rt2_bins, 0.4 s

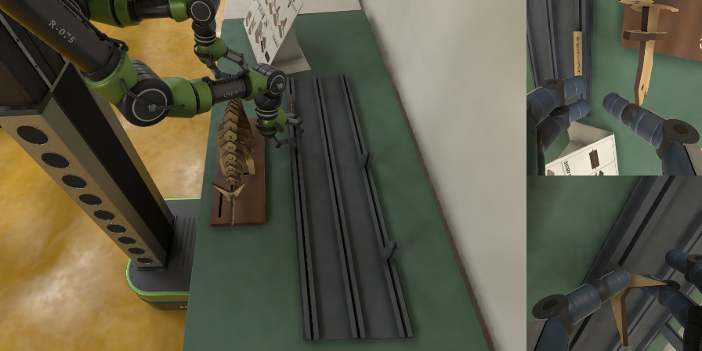R 481 53 33, 47 15 -87, 67 58 46, 19, tips 0 4 139, 12 52 147, -12 29 147. L 319 201 167, 50 1 -87, -87 -1 -50, 13, tips 0 -1 140, 12 -32 147, -12 -29 147. Base. Camera 451 -653 810, -6 59 -80, 100 0 -7

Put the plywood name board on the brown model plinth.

0 128 128 128 128 128 128 243 128 133 124 128 122 128 128 122 129 128 128 128 128 128 128 229 128 128 128 128 128 128 128 128 128 128 128 128
